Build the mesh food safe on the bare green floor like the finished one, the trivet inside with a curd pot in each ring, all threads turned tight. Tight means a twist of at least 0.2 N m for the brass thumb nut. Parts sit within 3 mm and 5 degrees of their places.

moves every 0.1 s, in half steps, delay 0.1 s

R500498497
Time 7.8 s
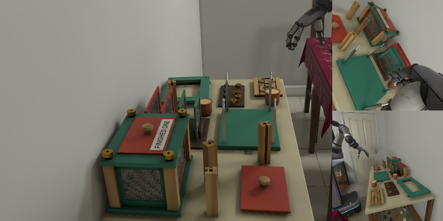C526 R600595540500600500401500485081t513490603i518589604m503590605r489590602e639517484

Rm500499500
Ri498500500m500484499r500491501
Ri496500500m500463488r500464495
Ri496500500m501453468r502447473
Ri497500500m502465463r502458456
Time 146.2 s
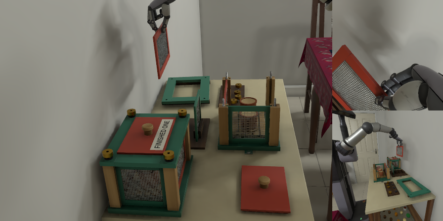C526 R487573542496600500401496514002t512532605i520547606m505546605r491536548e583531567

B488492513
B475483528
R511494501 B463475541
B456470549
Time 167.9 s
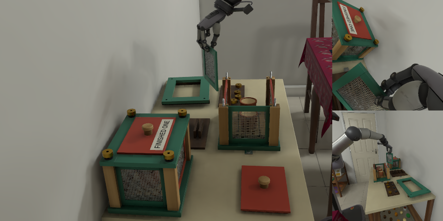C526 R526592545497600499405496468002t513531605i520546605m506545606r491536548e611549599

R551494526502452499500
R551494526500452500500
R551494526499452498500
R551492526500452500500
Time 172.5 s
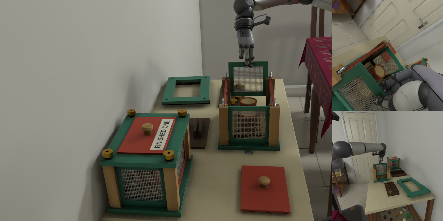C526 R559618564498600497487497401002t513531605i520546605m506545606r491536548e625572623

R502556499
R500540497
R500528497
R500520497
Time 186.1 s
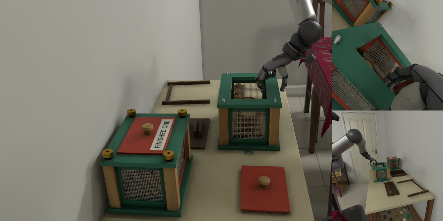C526 R572626534497600501402497520047t512509604i521569605m505568605r491535551e609551596

R502484499r501499504
R502470499
R502460499e513490510
R502460499
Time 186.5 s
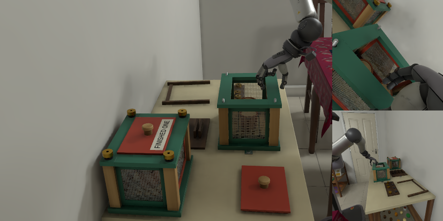C526 R572622534497600501402497520046t512510604i520569605m505568605r492534555e610550597

R500470497
hold
hold
hold
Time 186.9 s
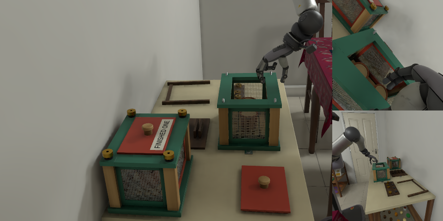C526 R572619533497600501402497520046t512510604i520569605m505568605r492534555e611549598

hold
Ri500501500
Rt500495501i499506501m499491496
Rt500488501i496513501m499475483
Rt500483499i495517499m499471467
Rt500485498i494513497m500480464
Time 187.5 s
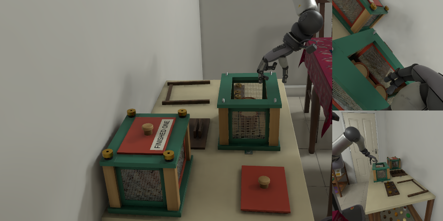C526 R572619533497600501402497520051t512501606i517579607m505550594r492534555e611549598

Ri498507498m500493479
Ri498503499m501498490
Rm501500496
hold
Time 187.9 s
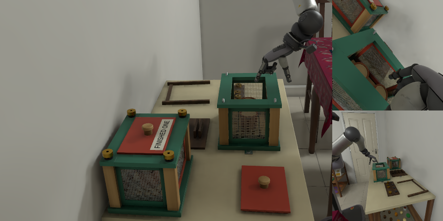C526 R572619533497600501402497520061t512490603i513589604m505537564r492534555e611549598

R495498509500494500500t500503501i500497501
R485498529500486500500t500512503i500488503m500500498r500500499
R468496557502474499500t500504501i500496501m500500499r499500500
R455496583502464499500t500503500i500498500
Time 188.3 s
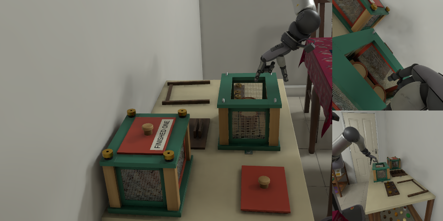C526 R570619538498600501401498513050t512497605i513581606m505537562r492534555e614550604

R446494597502456499500t500506501i500494501r500500499
R443494602500454500500t500501499i500498499r500500501
R442494605500452500500t501503496i500493491e568562579
R441494606502452499500t500506491i500498494r500500501e558560562
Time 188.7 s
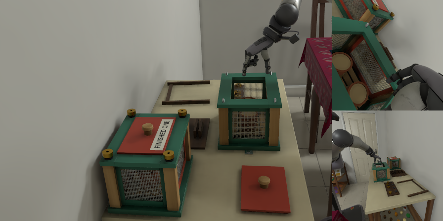C526 R561618553498600500401499490045t513499605i513578605m505537562r491534555e623556616

R441496606502450499500t500510486i500492487
R440496605502450499500t500509489i500497494
R440502605500450500500t500509493i500491493
R440512605500452500500t499503499i500496498r500500499
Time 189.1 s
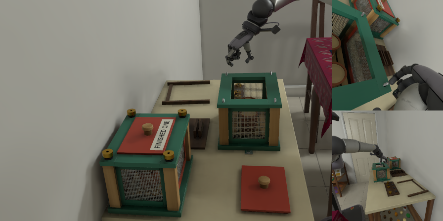C526 R550617574500600500409500458029t513512591i513569593m505537562r491534556e632567626

R447540594500456500500t500507499i501491497m500500498r500500497
R458574576501464502500t501504500i501497500m500500501r501500500
R472606549501476502500i500496500r500500501
R487626525501486502500
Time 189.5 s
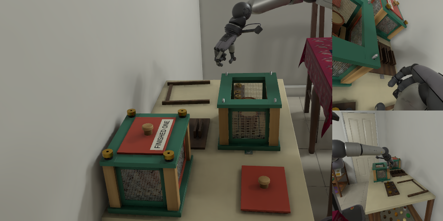C526 R542626588500600499420500440020t513517591i514562591m505537562r492534555e630570625

R496630508
R500626500t500500499i501497499
R502606499t500506498i501492497m500500498r500500498e477542490
R502578499t499499500i500499500m500499500r500499500
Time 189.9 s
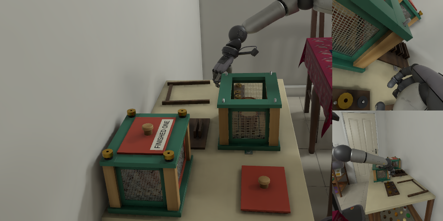C526 R541648590500600499422500437018t514518590i514559591m505537563r491534555e625576623

R502548499t500499500i499503501r500500501
Rt500498501m500500501r500500501
hold
hold
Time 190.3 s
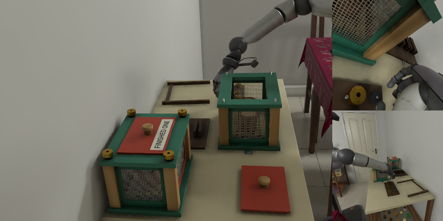C526 R541657590500600500422500437018t514518591i514560591m505537563r491534556e623581622

hold
R502512499502500499500
R500526497
R500532497
R500528497
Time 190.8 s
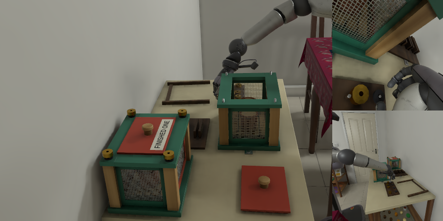C526 R541659590500600500422500437018t514518591i514560591m505537563r491534556e622581621

hold
R503506498
hold
Rt501504500i501496500
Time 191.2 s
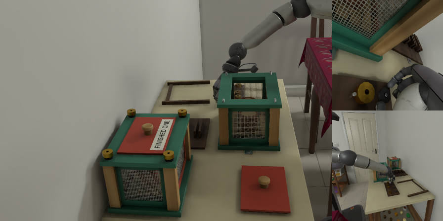C526 R541662590500600500422500437018t514518591i514560591m505537563r491534556e621583621

Rt501505500i501495500
hold
Rt500503500i500495501
Rt499498500i500496501
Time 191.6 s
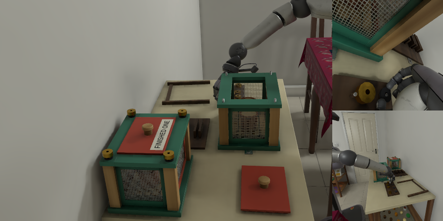C526 R541662590500600500422500437011t514522591i515556591m505537563r491534556e621583621

Rt499497500i500495500
Rt500500499i500499499
Rt501504498i501499498m500500497r500500498
hold
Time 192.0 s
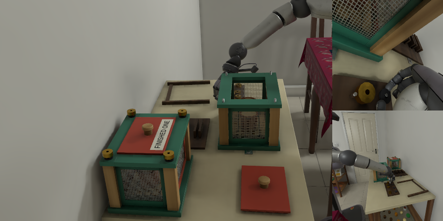C526 R541662590500600500422500437011t514522590i515553591m505537562r491534555e621583621

Rt500504499i500497499r500500497
Rt500502500m500500497
Rr500500498
Rm500500497r500500498
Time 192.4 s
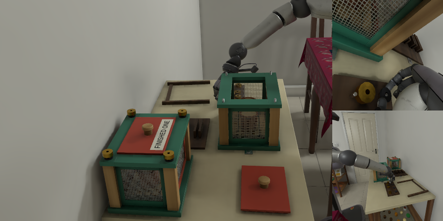C526 R541662590500600500422500437009t515523590i515553592m506537559r491534552e621583621

hold
R502494499
R502472499m500500499r500501499
R502444499
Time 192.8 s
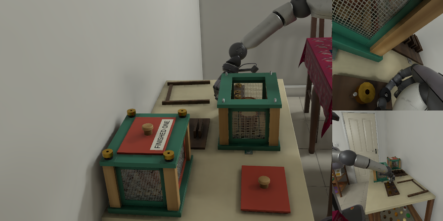C526 R541662590500600500422500437009t515523591i515553592m506537556r491534551e621583621

R502408499
R500382497
R500366497
R499362493500502500500
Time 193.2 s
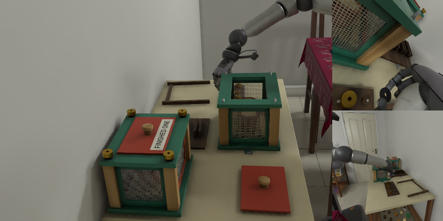C526 R541646590500600500422500437009t515524591i515553592m506537556r491535550e624577623

R499368476500506500500e519462505
R496380450500510500500e504462495
R491408416500516500500
R486438390500520500500
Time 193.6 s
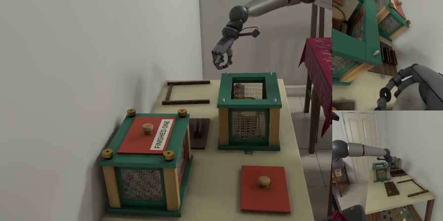C526 R540624585500600500420500440009t515524591i515553592m506537556r491535550e627570624

R484470371500524500500
R483490364500526500500e443446433
R484500361500528500500e439448421
R482502359500528500500e437452409
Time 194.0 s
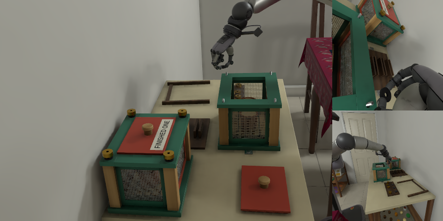C526 R537619561500600501411501454009t515524591i515553592m506537556r491535550e617558612

R482502359498528501500e439456398
R482502359498528501500e442464388
R484502361498528501500e448472381
R485502363498528501500e453482377
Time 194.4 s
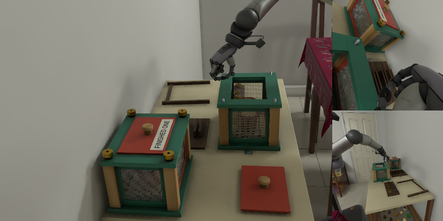C526 R533619540500600500406500467009t515524591i515553592m506537556r491535550e609553598

R485502370498526501500e461492381
R488502383498522501500e468502390
R491508416498516501500
R496514450
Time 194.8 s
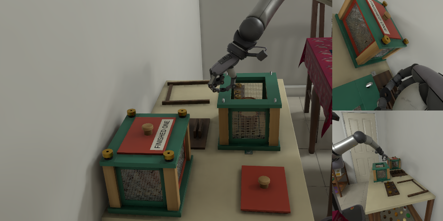C526 R530620518500600500402500481009t515524591i515553592m506537556r491535550e601551578

R498510478500504500500
hold
R502500499
hold
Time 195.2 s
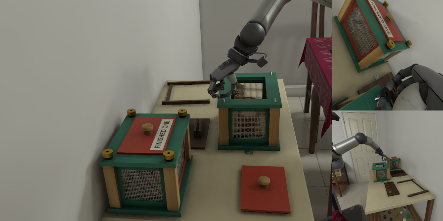C526 R530622514500600500401500484009t515524591i515553592m506537556r491535550e599552571

hold
R503506500501500502500
R503514500
R504520499
R502520499
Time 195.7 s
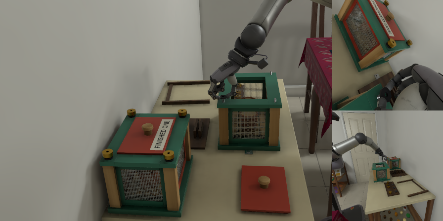C526 R530624514500600500401500484009t515524591i515553592m506537556r491535550e599552571

R502514499
hold
hold
hold
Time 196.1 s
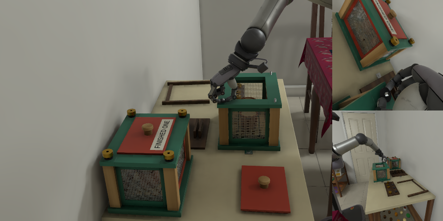C526 R530626514500600500401500484009t515524591i515553592m506537556r491535550e599553570

hold
Rt500501500i500499500
Rt500499500i500501500
Rt500498500i500502500
Rt500496501i500504500
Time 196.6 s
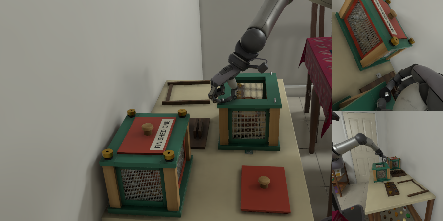C526 R530626514500600500401500484011t515522591i515554592m506537556r491535550e599553570

hold
Rt499497500i499503500
hold
R503496500t499496500i499504500m500500501r500500501
R503478508t500497499m500500504r500499503
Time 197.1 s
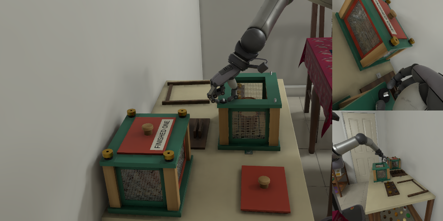C526 R530626514500600500401500484016t514519591i514558591m506537556r491535550e599553570

R506460521t500499499m500500505r500499504
R511460557500496500500t500501500m500500504e521478560
R518472595500492500500m500500503r500500502e528484592
R520486624500492500500r500500502e537490613
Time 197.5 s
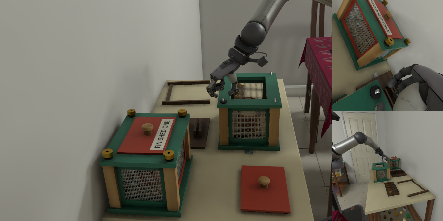C526 R531621517500600500401500484019t514517590i514561592m506537560r491534554e601550574

R521492635500492500500e545498617
R521494635500492500500
R523494634500490500500
R523494634500490500500
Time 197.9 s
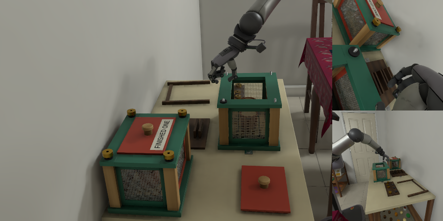C526 R534620540500600500402500479019t514518591i514561592m506537562r491534556e608549594

R523494634500490500500e565532601
R523494634502492499500e568540594
R523494634502492499500
R523494634502490499500
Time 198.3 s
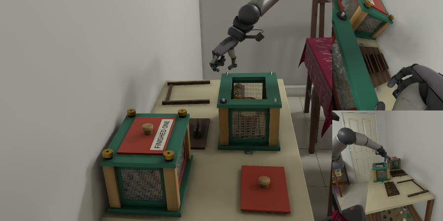C526 R538619567499600500404499473019t514518591i514561592m506537562r491534556e623556615

R523494634500490500500
R521494635500490500500
R521494635500492500500
R521494635502490499500
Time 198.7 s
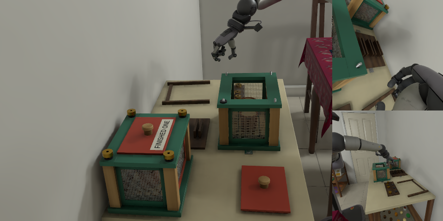C526 R542618590499600499406499467019t514518591i514561592m506537562r491534556e634565626

R523496634502490499500
R522506632502490499500
R520524624502492499500
R517560603502494499500
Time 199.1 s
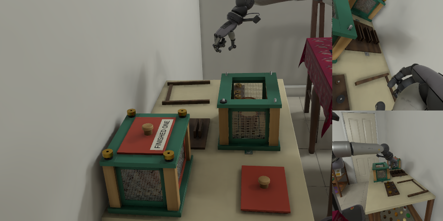C526 R546618611500600499407500463019t514518591i514561592m506537562r491534556e640571630

R512592577503494500500
R507618545
R503628520501498502500
R502628503
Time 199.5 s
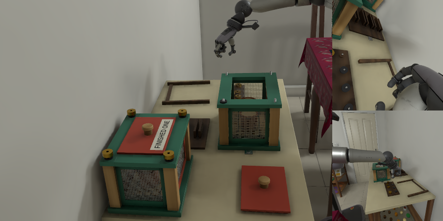C526 R548631626500600500409500459019t514518591i514561592m506537562r491534556e641575631

R502618499
R500592497
R500562497
R500532497
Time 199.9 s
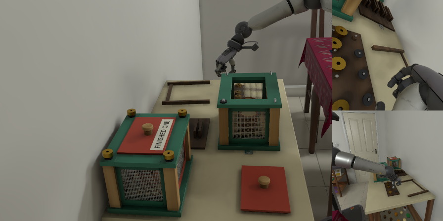C526 R548652627500600500409500459019t514518591i514561592m506537562r491534556e635578629

hold
hold
hold
R500512497
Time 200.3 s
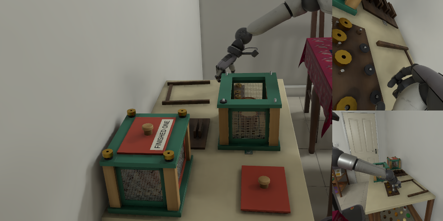C526 R548657627500600500409500459019t514518591i514561592m506537562r491534556e634579628

R502526496500500497500
R502532496
R500528497
hold
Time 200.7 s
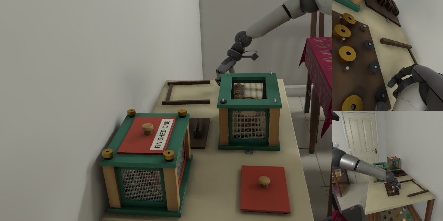C526 R548661627501600500409501459019t514518591i514561592m506537562r491534556e632580627

R500506497
hold
Rt500504500i500496500
Rt501505500i501495500
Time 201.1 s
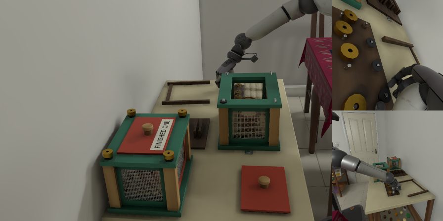C526 R548662627501600500409501459018t514518591i514561592m506537562r491534556e631581627

R502498499i501495500
Ri500495500
Rt500502500i500495500
Rt499497500i500495500
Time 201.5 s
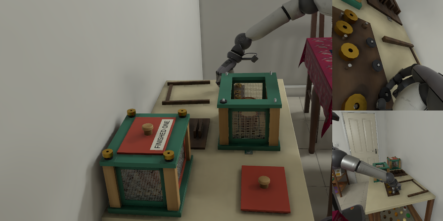C526 R548662627501600500409501459011t515522591i514555592m506537562r491534556e631581627

Rt499499499i500499499
Rt500502498i500498498m500500498r500500498
Ri500499499m500500497
Rt501504499i500498499r500500497
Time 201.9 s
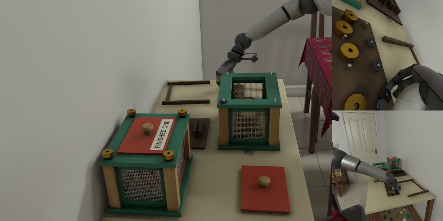C526 R548662627501600500409501459010t514522590i515553591m506537560r491534554e631581627

Rm500500497
Ri500497499r500500498
Rm500500497r500500498
hold
R500494497
